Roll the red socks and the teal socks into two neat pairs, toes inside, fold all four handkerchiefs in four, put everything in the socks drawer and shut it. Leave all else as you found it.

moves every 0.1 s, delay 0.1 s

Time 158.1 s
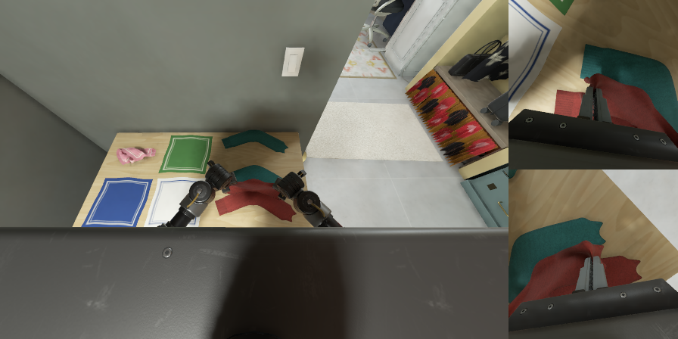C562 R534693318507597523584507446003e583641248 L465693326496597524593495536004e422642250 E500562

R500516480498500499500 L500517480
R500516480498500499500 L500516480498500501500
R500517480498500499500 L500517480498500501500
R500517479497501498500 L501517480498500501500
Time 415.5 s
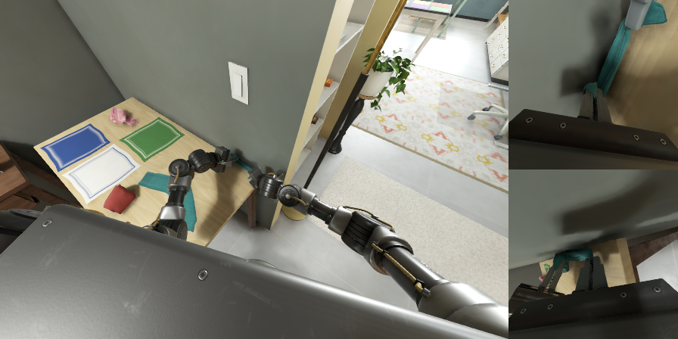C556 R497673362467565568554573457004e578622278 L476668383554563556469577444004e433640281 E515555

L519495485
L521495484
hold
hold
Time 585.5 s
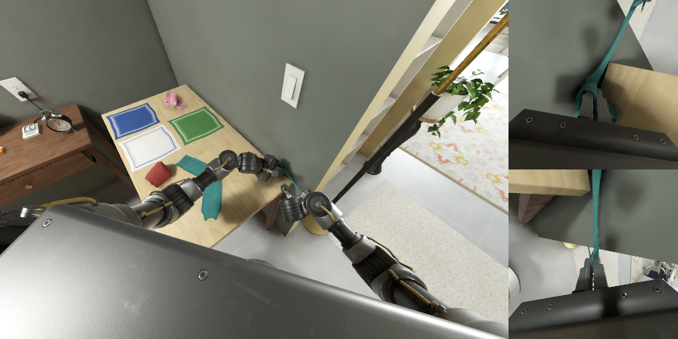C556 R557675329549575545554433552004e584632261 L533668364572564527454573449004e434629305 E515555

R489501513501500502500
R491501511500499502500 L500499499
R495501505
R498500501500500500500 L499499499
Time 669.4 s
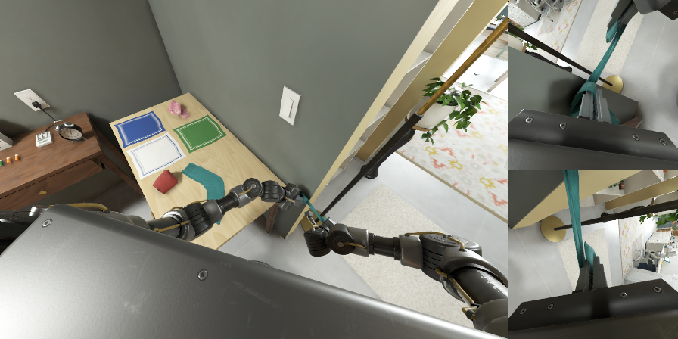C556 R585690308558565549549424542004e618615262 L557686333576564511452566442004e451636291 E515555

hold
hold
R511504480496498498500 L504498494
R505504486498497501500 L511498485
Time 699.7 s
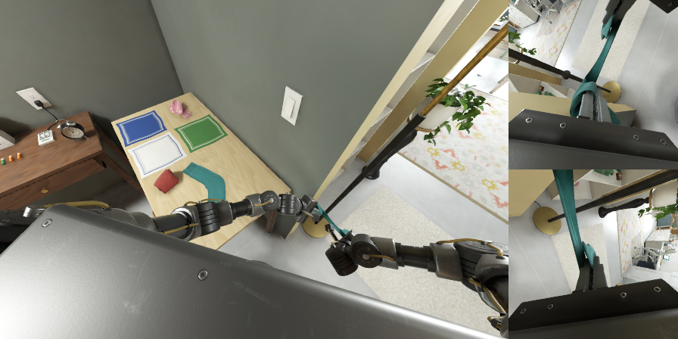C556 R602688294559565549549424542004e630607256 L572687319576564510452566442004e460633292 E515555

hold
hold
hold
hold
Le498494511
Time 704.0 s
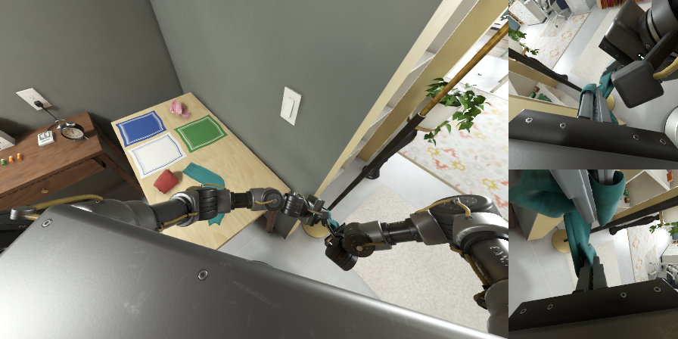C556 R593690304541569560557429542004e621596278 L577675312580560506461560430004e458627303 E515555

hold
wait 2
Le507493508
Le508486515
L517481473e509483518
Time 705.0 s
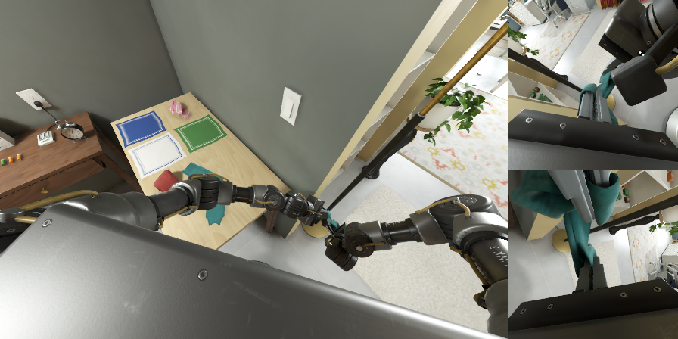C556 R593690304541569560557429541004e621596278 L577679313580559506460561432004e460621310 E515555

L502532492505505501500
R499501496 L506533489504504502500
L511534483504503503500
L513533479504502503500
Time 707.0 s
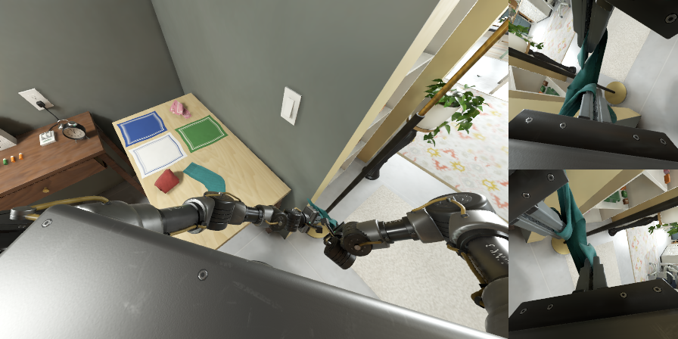C555 R592691306541567561558429540004e620596281 L578700316578560521461571442004e470627299 E515555

hold
R499497495496501497500 L502497491497505502500
R498493495493502493500 L498488493495506501500
R500490494492503491500 L497483495493507500500
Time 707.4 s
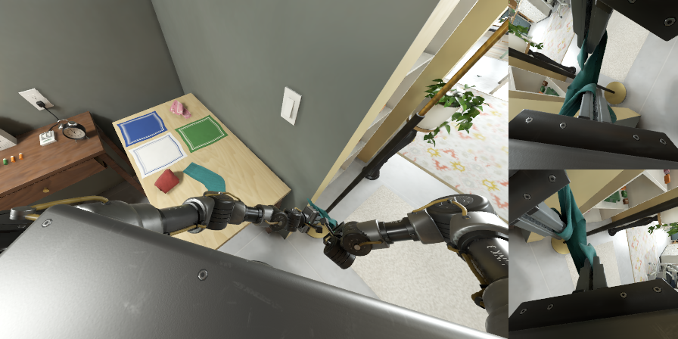C555 R592690306544568558556428541003e624602271 L577698316578560518460570441004e467626302 E515555

R500489496493503490500 L496481497493506500500
R499489497493503490500 L493479499494506499500
R498489498492503490500 L492478501494506499500
R497489499492502490500 L491478503494505499500
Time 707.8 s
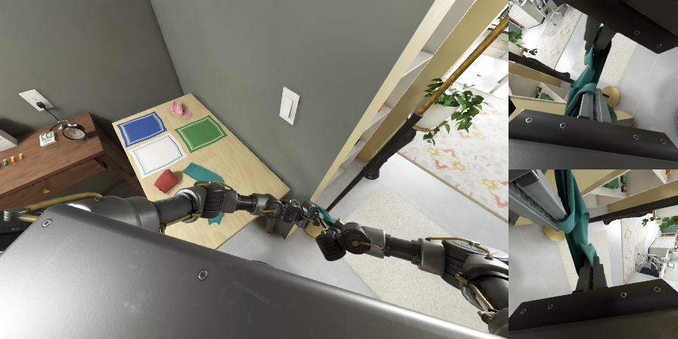C555 R591685306556567549548426547003e622616255 L574690316579561508456565438004e459623310 E515555

R498490498493503491500 L492479503495504499500e487489517
R499494498496502494500 L496486501e492492511
L499495500499501499500
hold
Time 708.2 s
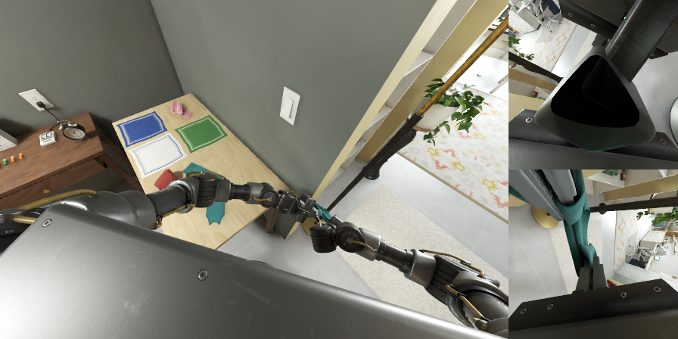C555 R590682305565564541542425551003e618621251 L571684317580560501454562437004e456620315 E515555

R500500499 L501499499
hold
hold
L500500499
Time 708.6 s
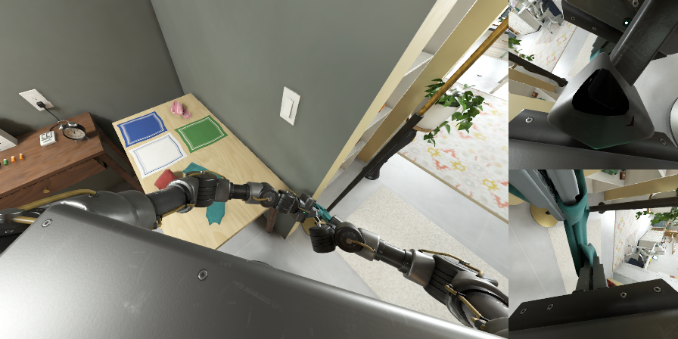C555 R590682305565564541542425551003e618621251 L571683317580559501454562437004e456620315 E515555

hold
hold
hold
hold
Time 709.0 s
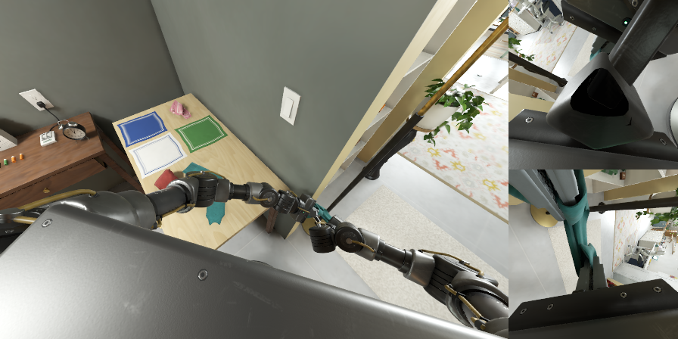C555 R591682305565564541542425551003e618621251 L571683317580559501454562437004e456620315 E515555

hold
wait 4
R506498491 L506494493
R512497483 L511489487500499500500
R516497479 L514487483
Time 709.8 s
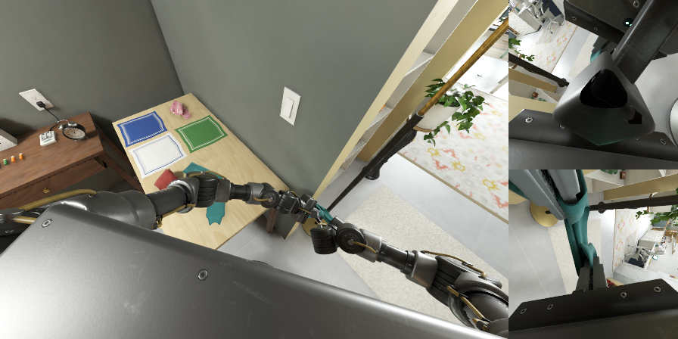C555 R593682302565564541542425551004e621619249 L573682315580560501455562436004e458620314 E515555

R516497479 L514488482500499499500
R514497481 L513488482
R512497482 L513488480
R511498482 L513489480
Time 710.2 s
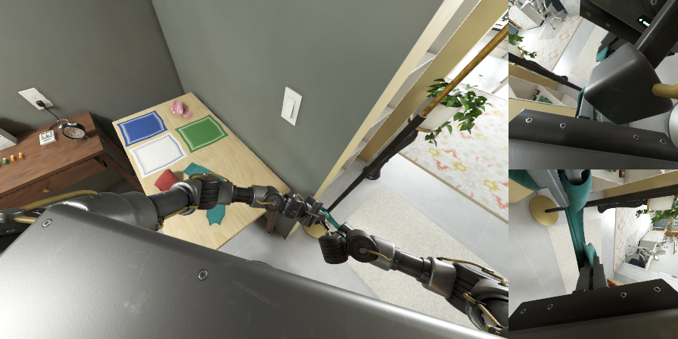C556 R597680297564564542543425550004e627616244 L577679312580560505457562434004e460621311 E515555

R511499482 L512490479500503497500
L512490479
hold
R508499485
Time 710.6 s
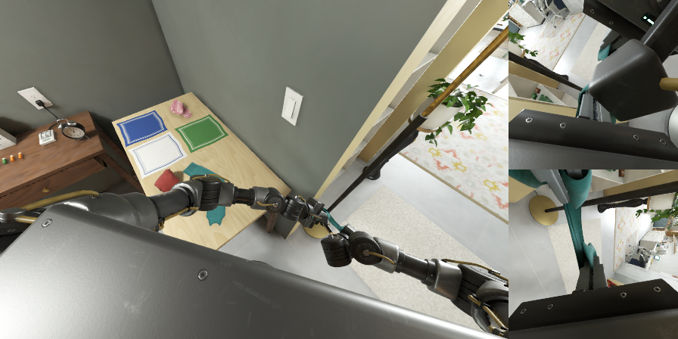C556 R598680295564564542543425550004e628615243 L577679311580560506458562434004e461621309 E515555

hold
hold
R509500483 L512490478
R510499482 L513489476
R511499481 L514488475
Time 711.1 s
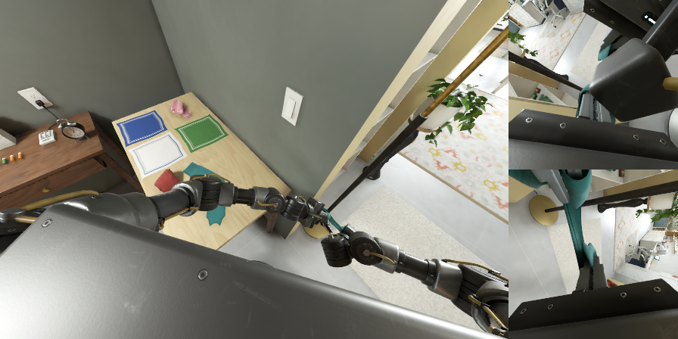C556 R598680295564565542543425550004e628615242 L577679311579560506458562434004e461621309 E515555

R512499481 L515488474
hold
R511499481
hold
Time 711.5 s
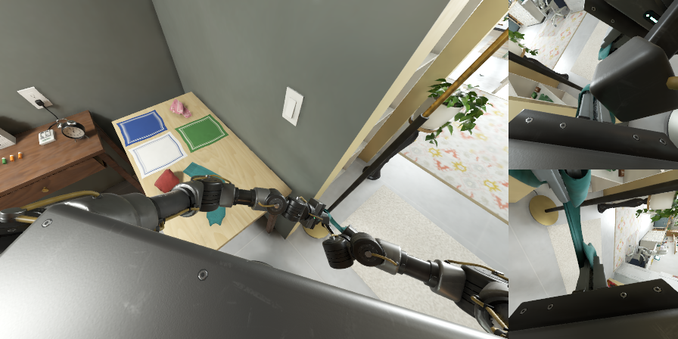C556 R599680294563565542543425550004e629615242 L578679310579561507458562433004e462621308 E515555

L514488474
hold
R511500481 L515488474
R512500480 L516487473
R513499479 L516486472
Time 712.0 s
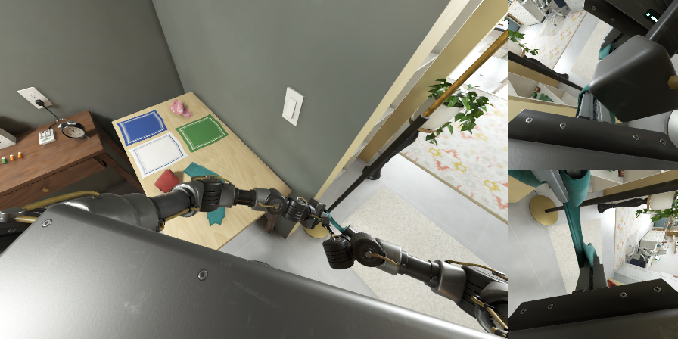C556 R599680293563565543543425550004e629614241 L578679310579561507458562433004e462621308 E515555

R513499479 L517486470
R512499478 L517486470
L517486470500507496500
R512499479
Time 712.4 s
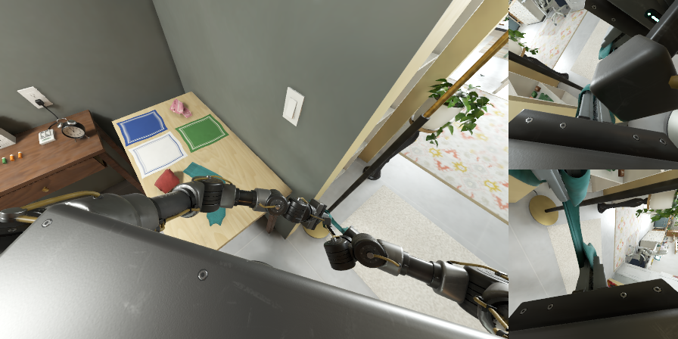C556 R600680293563565543543425550004e630614241 L579679309579561507458562433004e463621307 E515555

hold
hold
R507504485 L513496475502507497500
R502508491 L509506480503507498500
R499509495 L506512484504507499500
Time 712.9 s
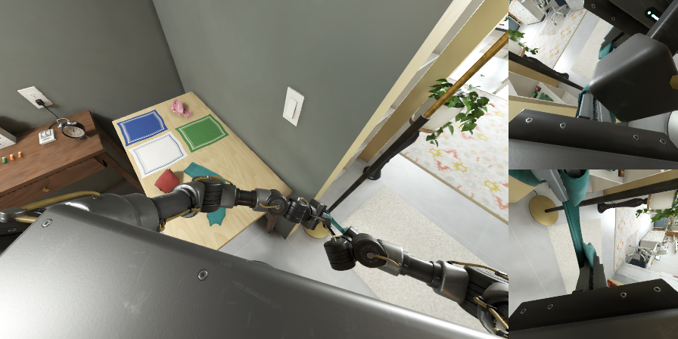C556 R599681294564564542543425550004e628615243 L579680309578561508457563435004e463622307 E515555

R497509499 L503516488504506500500
R495510503 L501519493503504501500
R492510507 L498521497503503502500
R491510509 L496523501503503503500
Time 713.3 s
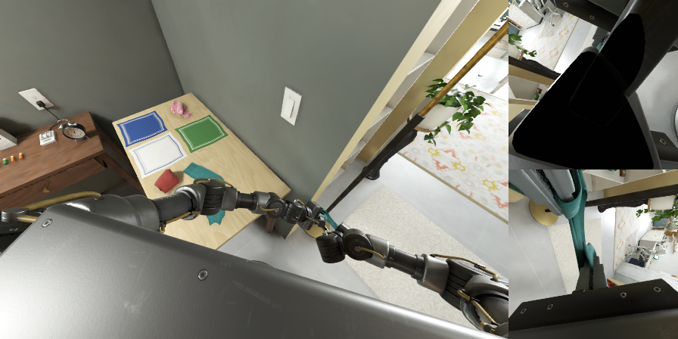C556 R595685300565564542542425551004e622619249 L576689313578562509455565440004e463623308 E515555

R490509510 L494523503503502503500
R493506507 L496516501
R496502503499499501500 L499506499
L500501498
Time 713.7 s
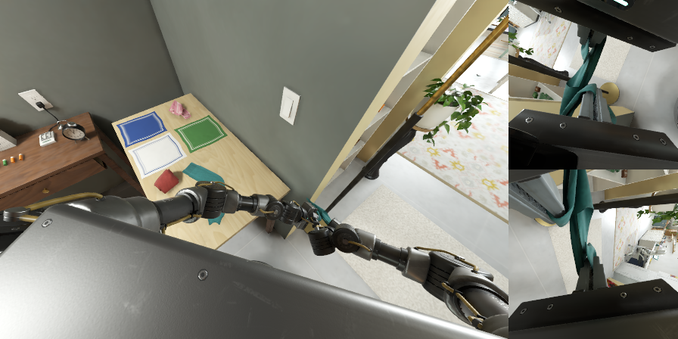C555 R592688305565564541541425551004e618620253 L574696316576564511452566442004e463624307 E515555

R499500499
hold
hold
hold
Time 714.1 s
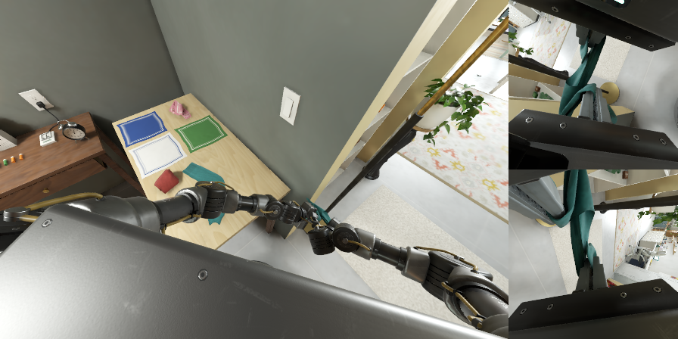C555 R591688305565564541542425552004e618620253 L573696316576564510452566442004e463624307 E515555

hold
R500500498 L502500497
hold
hold
L501501497
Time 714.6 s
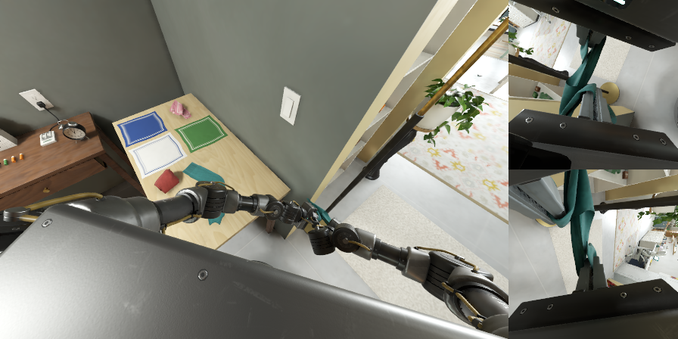C555 R592688305565564541542425552004e618620253 L574696316576564510452566442004e463624307 E515555

hold
R503500495501500501500 L500498498
R511501486502500502500 L499492500e497495508
R517502480503500503500 L498488502
R520502477503500503500 L498486503
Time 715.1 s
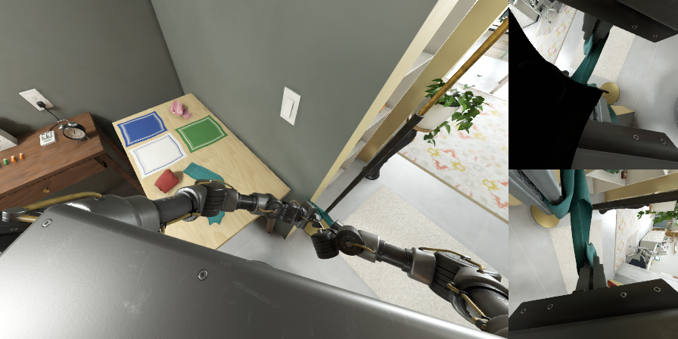C555 R595688301563564544544424549004e622617253 L573693316576564510452566443004e462623310 E515555

R521502476502500502500 L497487503
R521503475501500502500 L497487503
R521503476500500501500 L498489501
R519503476 L501492499
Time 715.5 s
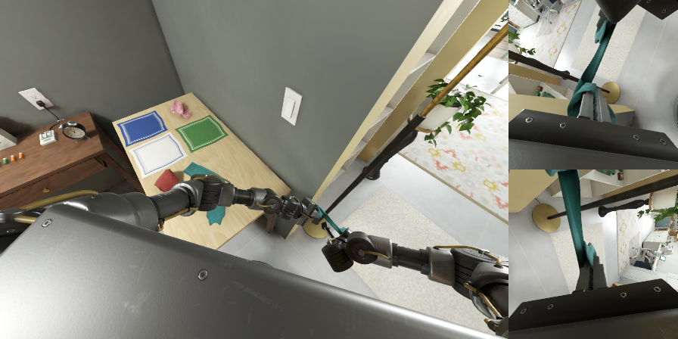C556 R601688295560564548548424543004e629610254 L572688317576564509452566442004e460621311 E515555

R518504476497500498500 L503495497
R516504477
hold
hold
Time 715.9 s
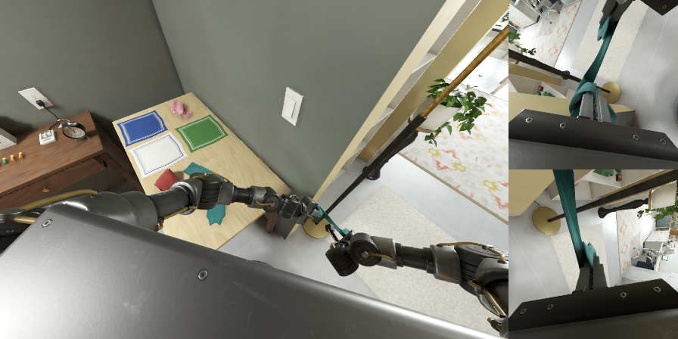C556 R602688294559564549549423542004e630608254 L572687317576564509452566442004e460620311 E515555

hold
hold
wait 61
R511504483 L510499487
R507504487 L518499477
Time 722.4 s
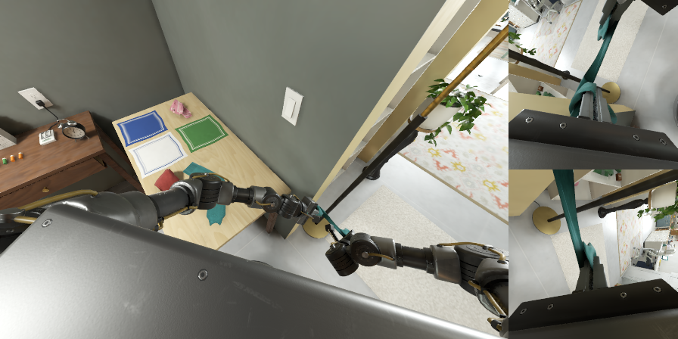C556 R602688295559564549549423542004e630609254 L573687316576564509452566442004e461621311 E515555

R505504490 L522498472
R504504492 L522498472
R503503495 L521498472501502500500
R502502495 L522497468
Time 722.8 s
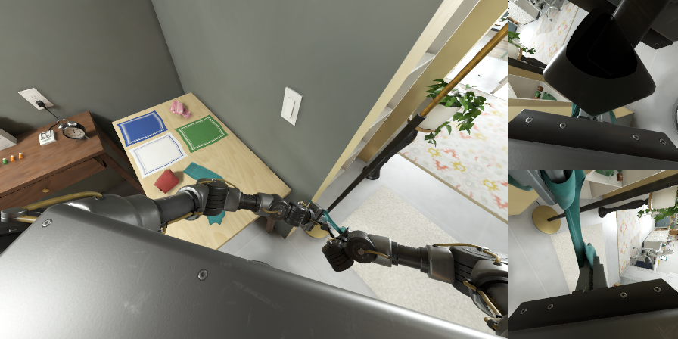C556 R600688297560564547547424544004e628611254 L579688311575565514453566441004e467622306 E515555

R502502493 L521496466
R504502491 L521495466
R505501491 L520494466
hold
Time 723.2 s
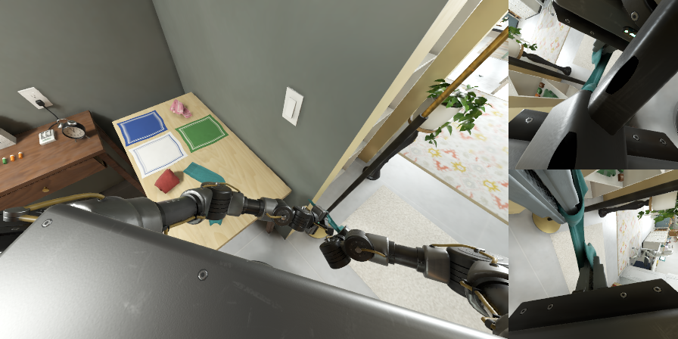C556 R599689298561564547547424545004e627612253 L581688309573566517454566441004e469623304 E515555

R506501490 L519494467
hold
hold
hold
hold
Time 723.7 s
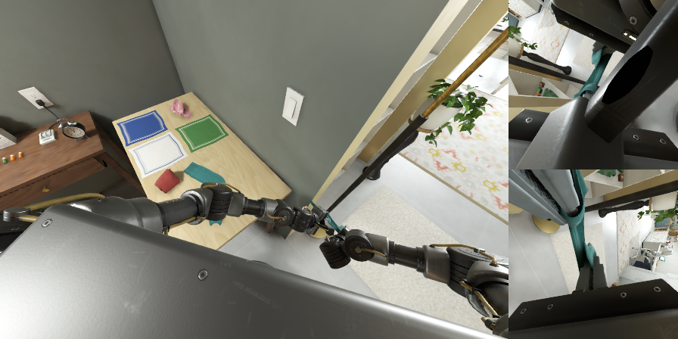C556 R599689298561564547547424545004e627612253 L581688309573566517454566441004e469623303 E515555

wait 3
L520494465
L522494463
L522494462
R504499495501500501500 L503499495501500501500 B500500500
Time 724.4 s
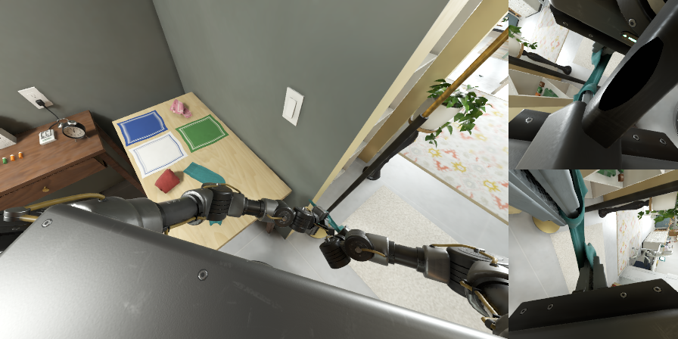C556 R599689298561564547547424545004e627612253 L581688309573566518455566440004e470623302 E515555

L504499495
hold
R504502492 L509498486
R502502494
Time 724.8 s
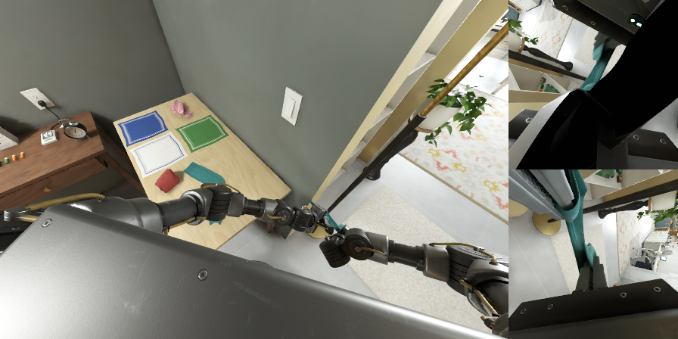C555 R598688300560564548548423543004e626612256 L579689313571567522456567440004e468624305 E515555

hold
L508497485
hold
R504501493
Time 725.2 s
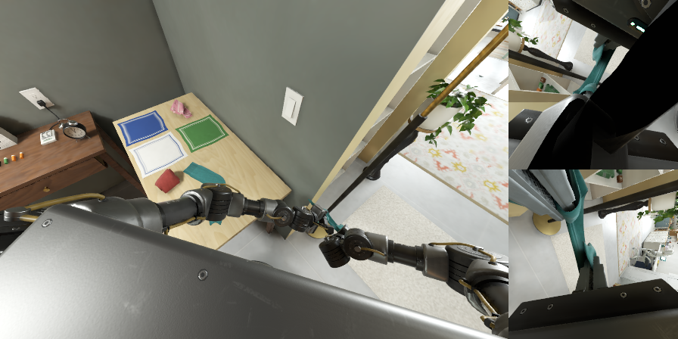C556 R598688299560564548548423543004e626612255 L579689312571567521455566440004e468624304 E515555

hold
hold
hold
hold
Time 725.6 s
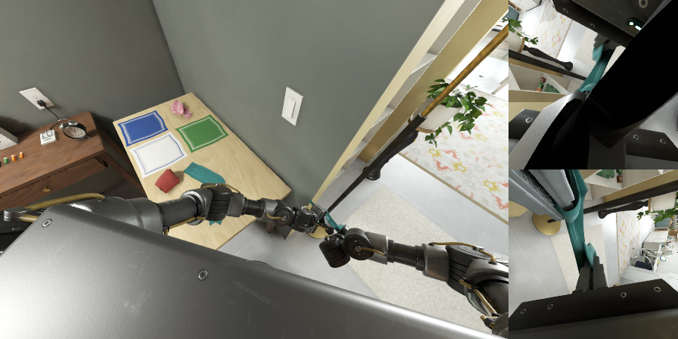C556 R598688299560564548548423543004e626612255 L579689312571567521455566440004e468624304 E515555

hold
hold
hold
hold
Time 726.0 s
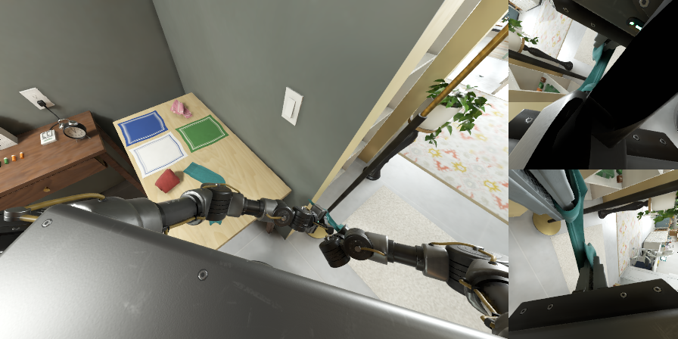C556 R598688299560564548548423543004e626612255 L579689312571567521455566440004e468624304 E515555

hold
R495505490497504503500 L505497487499509498500
R486508488496509507500 L502496487499514498500
R483510487495511509500 L499495487499516498500
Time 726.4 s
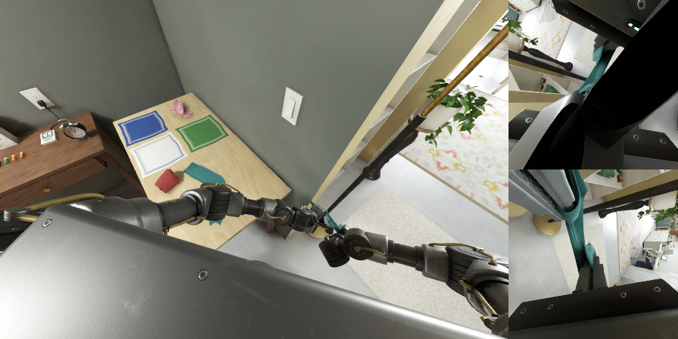C556 R596689299560567544552426542004e624616250 L578689312573566518453567442004e466623306 E515555

R482509489495511509500 L499494488500516498500
R481509490496511509500 L498495489500517498500
R480509490496512509500 L497495489499517498500
R479509490496511509500 L496495490499516499500
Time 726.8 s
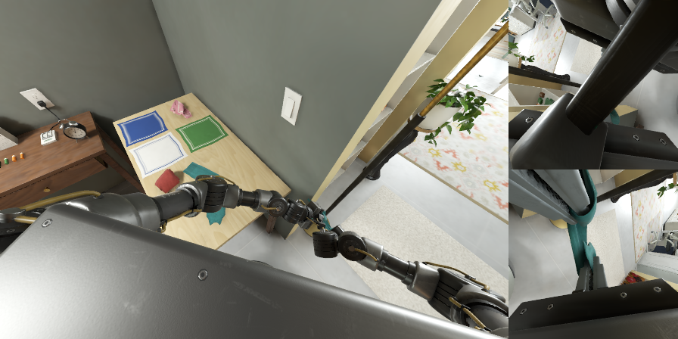C556 R588693296557577529567436536004e616627240 L575687312576565504444568452004e463619313 E515555

R479509490496511509500 L496495491499516499500
R478509491496511509500 L495495491500516498500
R479508492496511509500 L495495492500514498500
R486505494498507506500 L497496492499510499500
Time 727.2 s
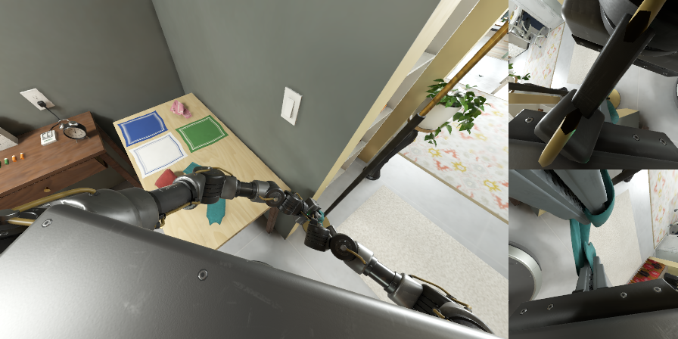C555 R579697294551585516580447527004e604635233 L572686312576564490438569463004e461616317 E515555

R495502495
hold
hold
hold
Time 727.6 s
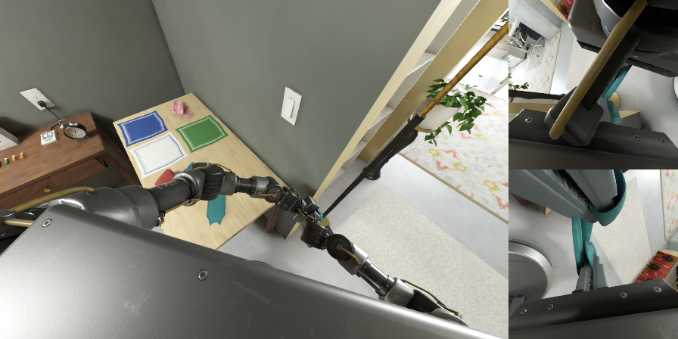C555 R577698293549586513583450524004e603635232 L571686312576564486436569465004e461615318 E515555

hold
hold
R501502486 L502497487
R502504475500500501500 L502495483501502500500
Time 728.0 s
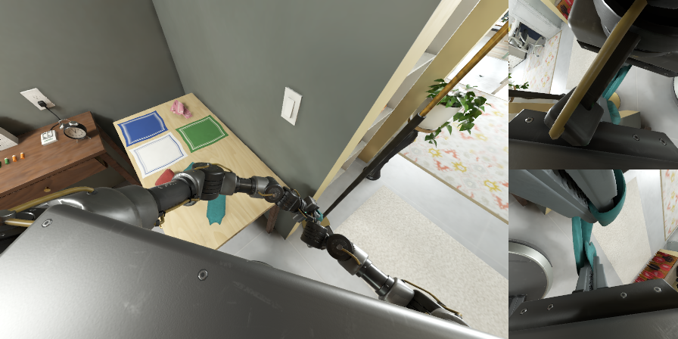C556 R577698292549586513583450524004e604635231 L571685312576564486436569465004e461615318 E515555

R503505470 L502494480
R502504470 L503493478500502499500
R502504470498500500500 L504493477500502499500
R503505471498500500500 L505493477
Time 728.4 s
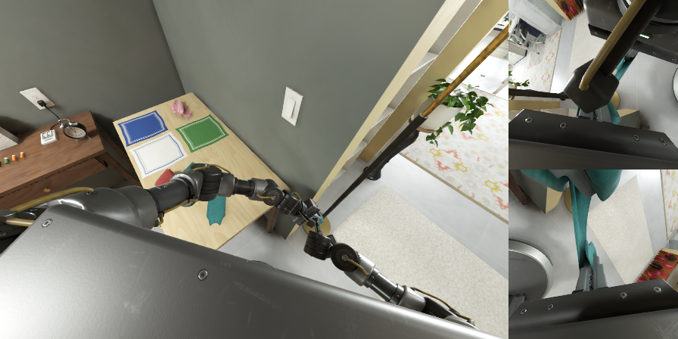C556 R578698285548587514584450522004e608634226 L571684309576565489436568465004e460615316 E515555

R503505472 L506493476
R503504473
L506494477
hold
